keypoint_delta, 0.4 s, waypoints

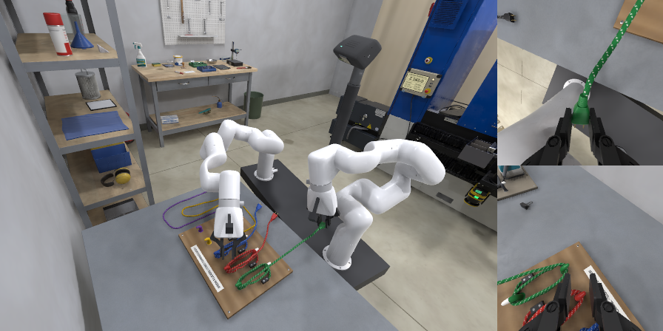R -15 715 511, 5 69 -72, -100 0 -7, 26. L 341 669 637, 26 95 -17, -79 31 53, 23. Camera 858, 4 56 82, 100 -8 0

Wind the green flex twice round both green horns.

R500500500 L511598548505492467472507497
